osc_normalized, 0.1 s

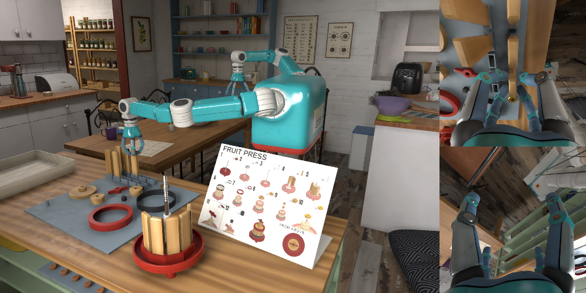R 394 -281 318, 0 0 -100, 0 100 0, 126, tips 0 -73 123, 72 0 123, 0 72 123, -72 0 123. L 609 399 138, 0 0 -100, 64 -77 0, 22, tips 0 18 123, 18 0 123, 0 -17 123, -18 0 123. Base. Camera -384 1484 632, 43 -85 -31, -89 -45 0

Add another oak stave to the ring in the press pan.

[0.000, 0.000, 0.000, 0.000, 0.000, 0.000, -1.00, 0.000, 0.000, 0.000, 0.000, 0.000, 0.000, 0.000, 0.000, 0.000, 0.000, 0.000, 0.000, 0.000, 0.000, 0.000, 0.000, 0.000, 0.000, 0.95, 0.000, 0.000, 0.000, -0.011, 0.000, -0.005, 0.000, 0.009, -0.005, 0.008, 0.000, -0.005, 0.000, 0.000, 0.000]
